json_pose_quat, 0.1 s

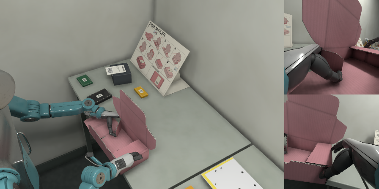R 495 -99 70, 35 43 -83, 94 -18 30, 87, tips 16 -4 125, 21 99 125, 4 98 125. L 563 98 19, 2 -84 -53, -92 19 -34, 57, tips 22 -12 120, 21 -84 126, 4 -84 125. Base. Camera 224 -707 1037, 37 65 -66, 87 -49 0
{"right": {"position": [0.495, -0.099, 0.070], "rotation": [0.048, -0.713, -0.638, -0.287], "gripper": 0.087, "thumb": [0.016, -0.004, 0.125], "index": [0.021, 0.099, 0.125], "middle": [0.004, 0.098, 0.125]}, "left": {"position": [0.563, 0.098, 0.019], "rotation": [0.261, 0.488, -0.727, 0.406], "gripper": 0.057, "thumb": [0.022, -0.012, 0.120], "index": [0.021, -0.084, 0.126], "middle": [0.004, -0.084, 0.125]}, "base": [0.000, 0.000, 0.000]}

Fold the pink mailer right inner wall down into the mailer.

{"right": {"position": [0.498, -0.096, 0.068], "rotation": [0.053, -0.702, -0.650, -0.286], "gripper": 0.072, "thumb": [0.018, 0.000, 0.126], "index": [0.022, 0.098, 0.126], "middle": [0.004, 0.097, 0.125]}, "left": {"position": [0.562, 0.097, 0.002], "rotation": [0.237, 0.484, -0.740, 0.403], "gripper": 0.065, "thumb": [-0.009, -0.003, 0.116], "index": [0.021, -0.083, 0.126]}}
